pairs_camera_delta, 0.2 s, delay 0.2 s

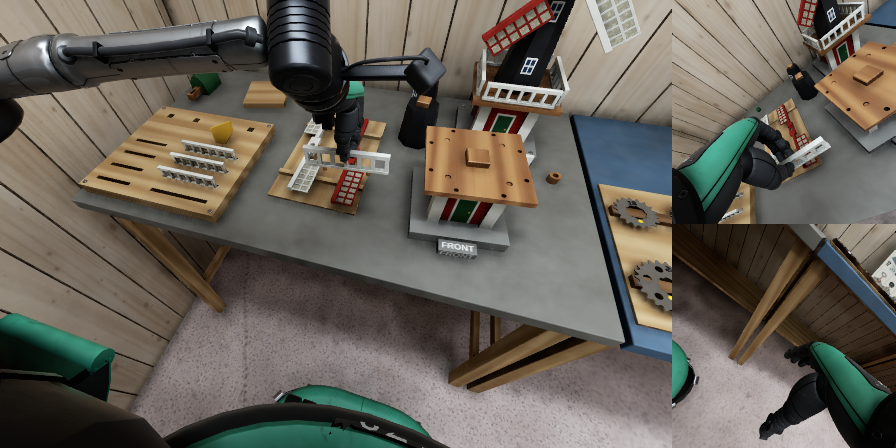R 469 483 430, 2 58 82, 29 -78 55, 96, tips 15 -12 123, 21 106 124, 4 106 125, -13 107 122, -28 104 102. L 15 -113 447, 3 58 82, -23 80 -56, 4, tips 15 -37 124, 23 -56 125, 6 -56 125, -10 -42 56, -22 -42 51. Base. Head 17 49. Camera 1313, -3 -59 -81

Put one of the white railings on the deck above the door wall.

R: position x=+0 y=+0 z=+0 thumb thumb_x=+0 thumb_y=+0 thumb_z=+0 index index_x=+0 index_y=+0 index_z=+0 middle middle_x=+0 middle_y=+0 middle_z=+0 ring ring_x=+0 ring_y=+0 ring_z=+0 little little_x=+0 little_y=+0 little_z=+0 | L: position x=+98 y=+4 z=-26 rotation rx=-0.1 ry=-0.3 rz=-1.0 grip=-4 thumb thumb_x=+1 thumb_y=-8 thumb_z=-2 index index_x=-1 index_y=+4 index_z=-1 middle middle_x=+0 middle_y=+4 middle_z=-2 ring ring_x=+0 ring_y=+1 ring_z=+1 little little_x=+0 little_y=+0 little_z=+0 | base forward=+0 left=+0 turn_left=+0.0 | head pan=-0.2 tilt=-0.1
